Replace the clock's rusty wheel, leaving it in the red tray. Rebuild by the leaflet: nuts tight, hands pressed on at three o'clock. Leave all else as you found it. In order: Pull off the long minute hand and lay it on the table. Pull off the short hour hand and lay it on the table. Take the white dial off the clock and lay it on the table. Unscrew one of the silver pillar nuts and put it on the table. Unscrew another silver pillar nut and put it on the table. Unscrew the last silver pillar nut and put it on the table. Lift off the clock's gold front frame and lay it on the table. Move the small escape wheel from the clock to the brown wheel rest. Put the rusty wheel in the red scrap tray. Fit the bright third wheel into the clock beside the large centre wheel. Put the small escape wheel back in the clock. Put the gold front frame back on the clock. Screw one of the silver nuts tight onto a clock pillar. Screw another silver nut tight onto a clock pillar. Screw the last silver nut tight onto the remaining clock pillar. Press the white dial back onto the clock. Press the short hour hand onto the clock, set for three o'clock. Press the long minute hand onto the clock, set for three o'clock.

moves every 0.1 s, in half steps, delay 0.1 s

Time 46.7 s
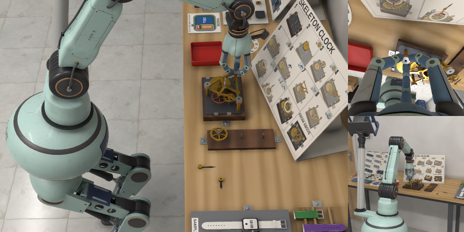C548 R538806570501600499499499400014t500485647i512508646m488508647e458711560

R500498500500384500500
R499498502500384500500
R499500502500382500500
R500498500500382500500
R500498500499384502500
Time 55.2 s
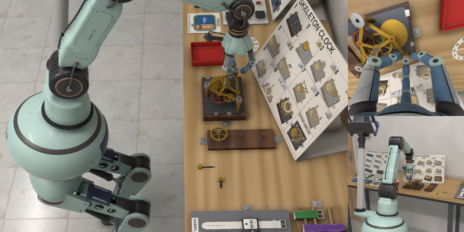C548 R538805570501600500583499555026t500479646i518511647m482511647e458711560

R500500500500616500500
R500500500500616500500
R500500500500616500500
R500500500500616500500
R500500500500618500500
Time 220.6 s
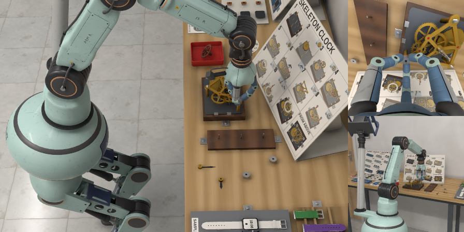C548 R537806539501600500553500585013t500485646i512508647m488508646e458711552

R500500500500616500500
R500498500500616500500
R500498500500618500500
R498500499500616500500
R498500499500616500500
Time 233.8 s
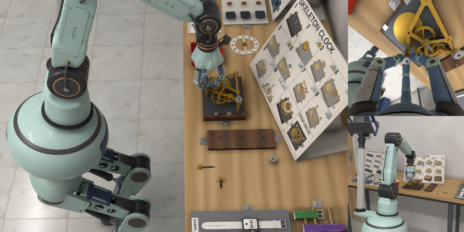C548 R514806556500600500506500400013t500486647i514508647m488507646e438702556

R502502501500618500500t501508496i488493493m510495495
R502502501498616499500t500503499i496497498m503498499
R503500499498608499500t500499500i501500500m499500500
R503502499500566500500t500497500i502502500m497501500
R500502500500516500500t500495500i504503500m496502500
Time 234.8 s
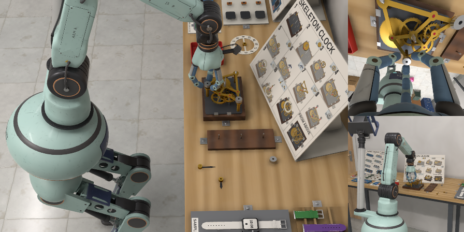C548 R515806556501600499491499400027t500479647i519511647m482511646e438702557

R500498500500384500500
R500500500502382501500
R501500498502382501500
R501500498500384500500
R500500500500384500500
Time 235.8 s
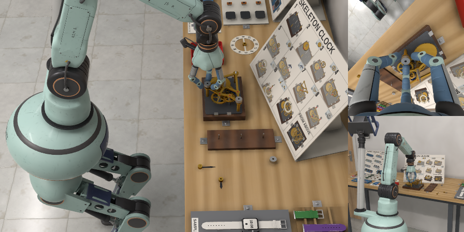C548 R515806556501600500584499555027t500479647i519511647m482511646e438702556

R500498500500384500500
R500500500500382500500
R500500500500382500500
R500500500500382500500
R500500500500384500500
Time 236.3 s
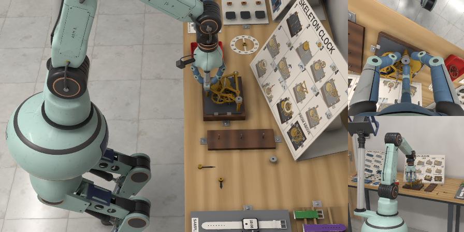C548 R515806556501600500477500597027t500479647i519511647m482511646e438702556

R500500500500384500500
R500500500500382500500t500506500i495497500m504497500
R500500500500382500500
R500500500500390500500t500506500i495497500m504497500
R498500499500432500500t500506500i495497500m504498500
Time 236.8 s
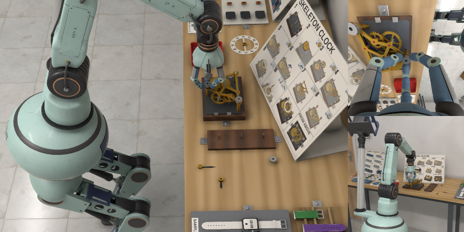C548 R515805556500600500406500535018t500484647i515509647m485508647e439702556

Rt500501499i499499499m504498500
R500500500t500504498i496497498m503499499
R500500500500500500500t500508496i491494495m508496495
Rt500510496i489493494m510495494
R500500500501508498500
R499500502500550500500
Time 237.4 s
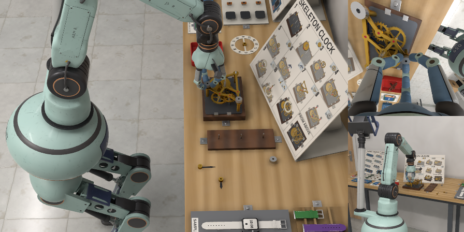C548 R515806556500600500403500525014t500485647i513508647m486508646e438702556

R499498502500594500500m510494495
R500498500500612500500i489495494
R500500500500616500500t500510495i487494493m510492494
R500500500500618500500t500511494i486493492m512491493
R500498500500616500500t500512494i485493492m513491492
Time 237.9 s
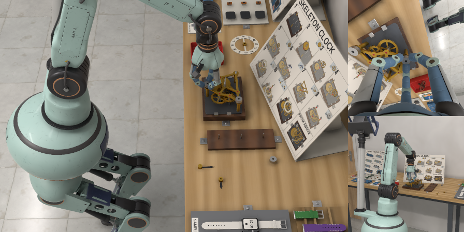C548 R514806556501600500472500596014t500486647i513507647m487508646e438702556

R502498501500618500500
R502498501500618500500
R502498501500616500500
R500498500500618500500
R500498500500618500500
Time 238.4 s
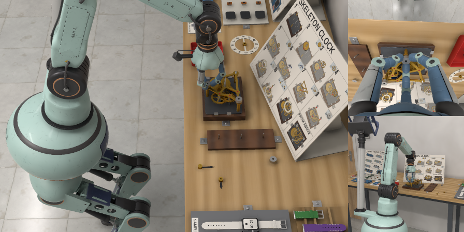C548 R514806556501600500567500574014t500486647i513507647m487508646e438702556

R502498501500616500500
R500498500500618500500
R500498500500616500500
R501500498500618500500
R501498498500618500500i485493492m512490492
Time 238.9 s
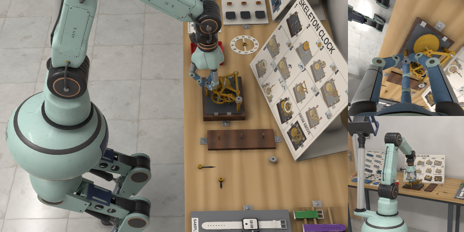C548 R515806556501600499596499472014t500486647i513508647m487508646e438702556

R500498500500616500500
R500500500500616500500
R500498500500618500500
R500498500500618500500
R498498499498618499500
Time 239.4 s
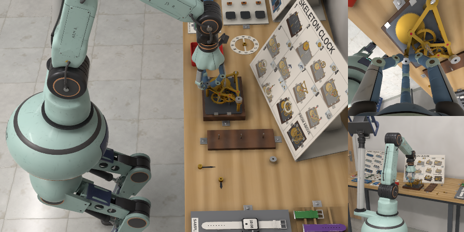C548 R515806556500600500517500401014t500486647i513508647m486507646e439702556

R498498499498616499500t500509496i489495494m510493494
R500500500500616500500t500503499i496498499m503498499
R500498500500608500500t500499500i501501500m499501500
R500498500500566500500t500497500i503502500m497501500
R499500502500516500500t500495499i504503499m496502499
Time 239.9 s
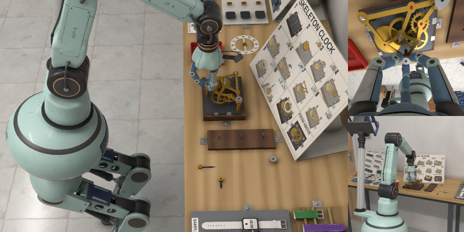C548 R515805556501600500424500435017t500484647i514509647m485509647e438702556

R500500500500454500500t500495499i504502499m495502499
R500500500500406500500i503501500m498502500
R500500500500386500500m499501501
R500500500500384500500
R500500500500382500500
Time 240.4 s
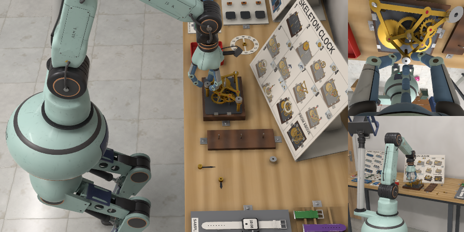C548 R515805556501600500480500402027t500479646i518511647m481511646e438702556

R500500500500384500500
R500500500500382500500
R500500500500384500500
R500500500500384500500
R500500500500384500500
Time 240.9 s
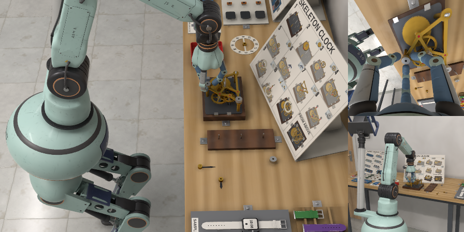C548 R515805556501600499579499439027t500479646i518511647m481511647e438702556

R500500500500384500500
R500500500499384502500
R500500500499384502500
R500500500500382500500
R500500500500384500500
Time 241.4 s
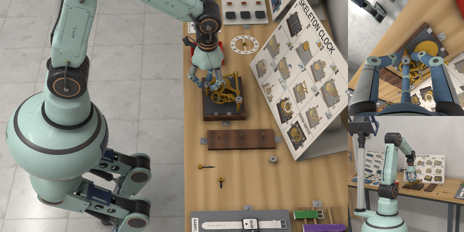C548 R515805556501600499590499544027t500479646i518511647m481511647e438702556

R500500500500382500500
R500500500500384500500
R500500500500384500500
R500500500499382502500
R500500500499382502500
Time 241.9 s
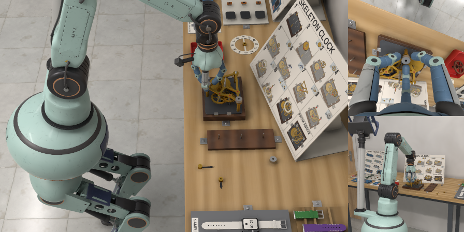C548 R515805556501600500487501599027t500479646i518511647m481511647e438702556

R500500500500384500500
R500500500500382500500t500504501i496497500m505497500
R500500500500384500500
R500500500500390500500t500504500i495497500m505497500
R500500500500434500500t500506500i495498500m505497500
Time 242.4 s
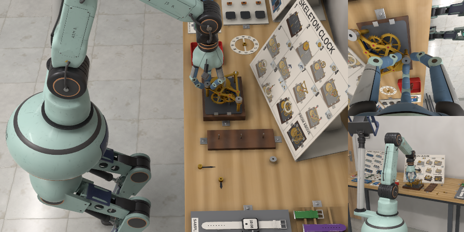C548 R515805556501600499406501535018t500482647i515508647m485508647e438702556

R500500500500476500500t500506500i497499500m501500500
Rt500501500i498499499m503499499
Rt500504497i493495496m508496496
R498502499500510500500t500508495i488492493m514493493
R500500500500550500500t500511494i485490491m517492491
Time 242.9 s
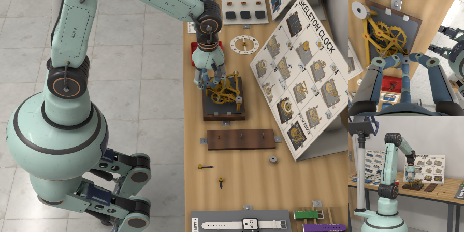C548 R515805556501600499403501525015t500485647i513508647m486507647e438702556

R500500500500594500500i486491492
R500500500500614500500i485492492m515493492
R498500499500618500500i485493492
R498500499500616500500
R498500499500618500500
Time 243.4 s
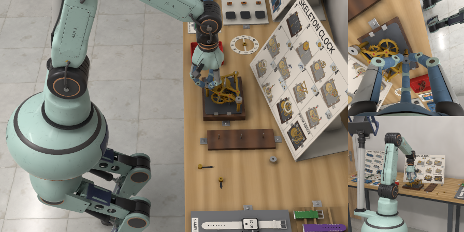C548 R515806556501600500462501593014t500485646i514507647m487507647e438702556

R498500499500616500500
R499500502500616500500
R499500502500616500500
R499500502500618500500
R499500502500618500500
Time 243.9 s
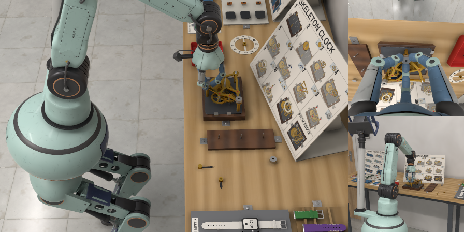C548 R515806556501600500566500575014t500485646i514507647m487507647e438702556

R499500502500618500500
R499500502500616500500
R501500503500618500500
R502500501500616500500
R502500501500616500500
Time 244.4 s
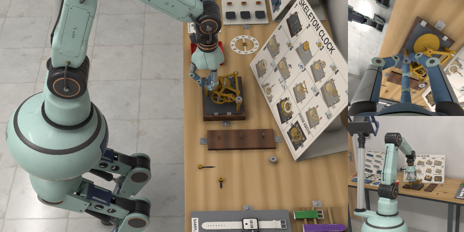C548 R514806556501600499596499473014t500485646i514507647m487507647e438702556

R502500501500618500500
R502500501500618500500
R502500501500616500500
R502500501498616499500
R502500501498616499500
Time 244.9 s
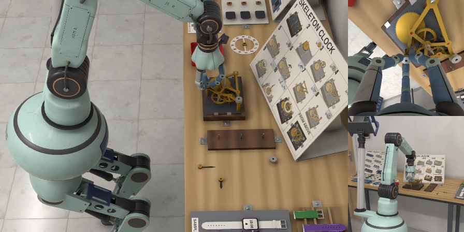C548 R514806556500600500517500401014t500485646i514507647m487507647e439702556

R503500499500616500500t500507496i488495494m511494494
R501500498500618500500t500502499i496498498m504498498
R501500498498608499500t500499500i501500500m499501500
R500500500498568499500t500497500i503502500m498502500
R500500500500514500500t500495500i504503500m496502500
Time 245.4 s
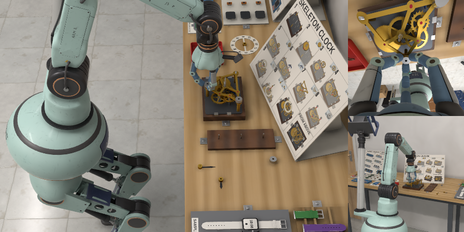C548 R514806556500600499423500436017t500484646i515508647m486508647e438702556

R500500500500454500500t500495500i504503500m495503500
R500500500500406500500t500497500m497502500
R500500500500384500500i501501500
R500500500500382500500
R500500500502384501500
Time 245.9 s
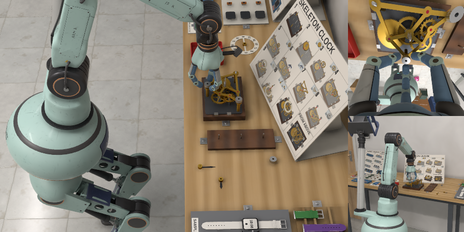C548 R515806556501600499491499400026t500479646i519511647m482510647e438702556

R500500500502384501500
R500500500500384500500
R500500500500384500500
R500500500500382500500
R500500500500384500500
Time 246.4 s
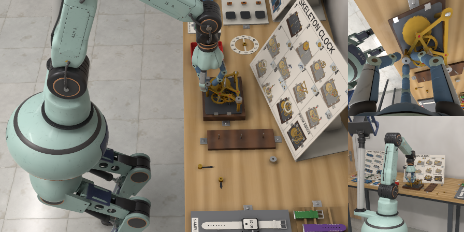C548 R514806556501600499580499440026t500479646i519511647m482510647e438702556

R500500500500384500500
R500500500500382500500
R500500500500384500500
R500500500500384500500
R500500500499384502500
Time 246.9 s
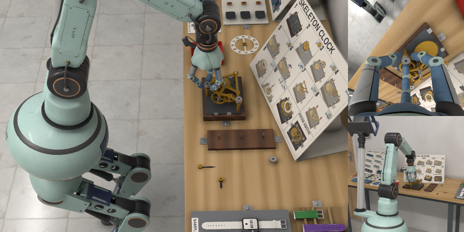C548 R515806556502600500589499545026t500479646i519511647m482510647e438702556

R500500500499384502500
R500500500500382500500
R500500500500384500500
R500500500500384500500
R500500500500382500500
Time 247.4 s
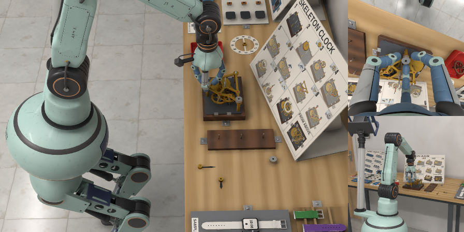C548 R514806556501600500499500600026t500479646i519511647m482510647e438702556

R500500500500382500500
R500500500500384500500t500504501i495497500m506497500
R500500500500382500500
R500500500500390500500t500505500i495497499m506497499
R500500500500432500500t500506499i495497499m506497499
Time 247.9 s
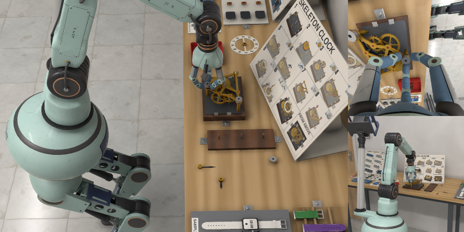C548 R514806556501600500410501543018t500482647i515509647m486508647e438702556

R500500500500478500500t500502499i498499499m502499499
Rt500505497i494496496m508496496
Rt500509496i489493494m513493493
R500500500500510500500t500512494i486491492m516492491
R500500500500550500500t500511495
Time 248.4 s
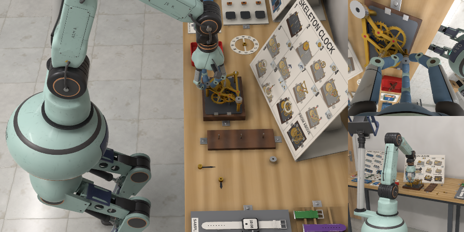C548 R515806556501600500403501525014t500484646i513508646m487507647e438702556

R500500500500594500500
R500498500500612500500i486494493
R500498500500616500500m513491492
R500500500500616500500
R500500500500616500500
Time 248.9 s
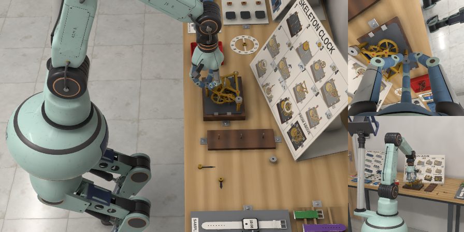C548 R515806556501600500462500593014t500485646i514506646m488508647e438702556

R500500500500616500500i485496493
R500498500500616500500
R500498500500616500500
R500500500500618500500
R500500500500616500500
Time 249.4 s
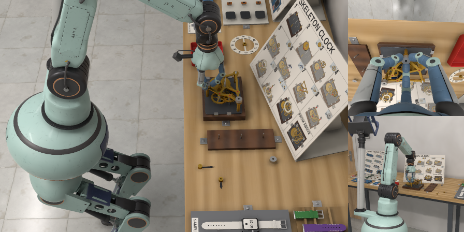C548 R515806556501600499567499575014t500485646i514507646m488507647e438702556

R500500500500616500500
R500500500500616500500
R500498500500618500500
R500498500500618500500
R500500500500616500500
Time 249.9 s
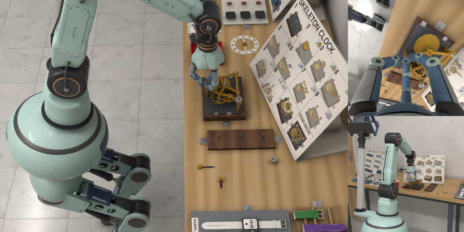C548 R515806556501600499596499473014t500485646i513507646m488508647e438702556

R500500500500616500500i485496493m514490491
R500498500501618498500
R500498500501618498500
R500500500500618500500
R500500500500618500500
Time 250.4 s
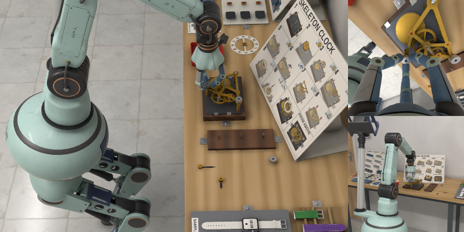C548 R515806556501600500518500402014t500485646i513508646m487507647e439702556

R500498500500616500500
R500498500500616500500
R500500500500618500500t500508497i490495495m511494494
R500500500500616500500t500503499i496498498m504498498
R500500500499610502500t500499500i501500500m499500500
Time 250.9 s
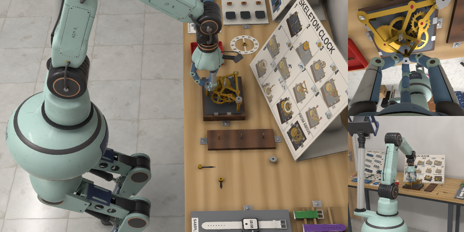C548 R515806556501600500420501440014t500485646i513508646m487507647e439702556

R500500500499568502500t500497500i503502500m497501500
R500500500500514500500t500495500i503503500m496502500
R500500500500454500500
R500500500500406500500t500498500i502501500m497502500
R500500500500386500500
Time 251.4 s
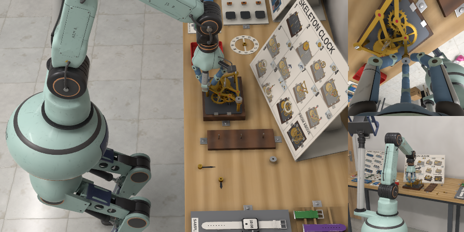C548 R515806556500600500411500454024t500479647i516511646m483509647e439702556

R500500500500382500500
R500500500500382500500i501500500
R500500500500384500500
R500500500500382500500
R500500500502384501500
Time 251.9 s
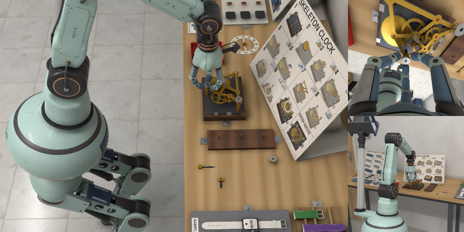C548 R515806556501600499502499400026t500479647i518511646m481510647e439702556

R500500500502384501500
R500500500500384500500
R500500500500384500500
R500500500500382500500
R500500500500384500500
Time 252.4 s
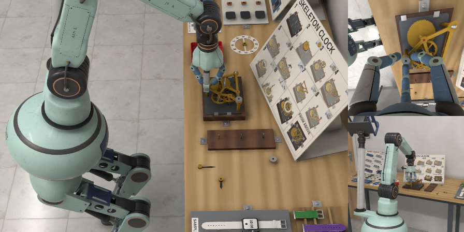C548 R515806556501600499591499459026t500479647i518511646m481510647e438702556

R500500500500386500500
R500500500500384500500
R500500500500382500500
R500500500499384502500
R500500500499386502500
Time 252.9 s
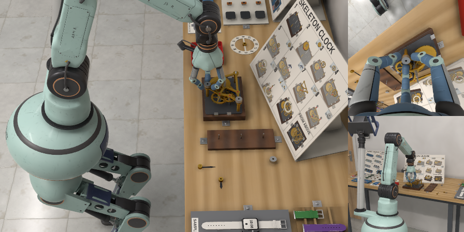C548 R515806556502600499577499564026t500479647i518511646m481510647e438702556

R500500500502384501500
R500500500502382501500
R500500500500384500500
R500500500498384499500
R500500500500382500500
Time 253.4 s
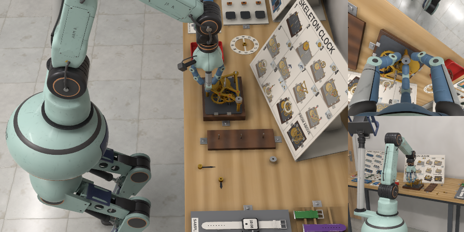C548 R515806556501600500466501594026t500479647i518511646m481510647e438702556

R500500500500384500500t500505500i496497500m506498500
R500500500500384500500
R500500500500390500500t500505500m506497499
R500500500500430500500t500505500i496497500m506497499
Rt500500499i496498500m501499499
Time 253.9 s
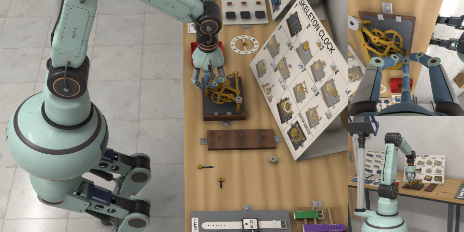C548 R515806556501600500403501526016t500484647i514508647m486507647e439702556

Rt500503499i497498499m505498498
Rt500507496i493495495m510496495
R500500500500508500500t500511495i490494493m514494493
R500500500500550500500i489493493m514494492
R500500500500594500500
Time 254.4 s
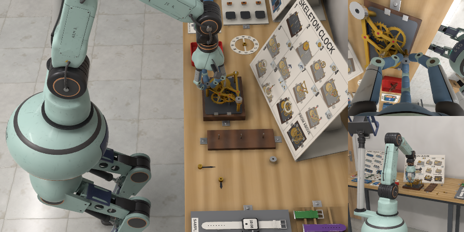C548 R515806556501600500409501540014t500485646i514507646m487507647e439702556

R498498499500612500500t500510495i487493493m514493492
R498498499500614500500t500512495i485493492m515492492
R500500500500618500500t500513493i483492490m517491490
R500498500500616500500t500514493i482492490m517490490
R499498502500618500500
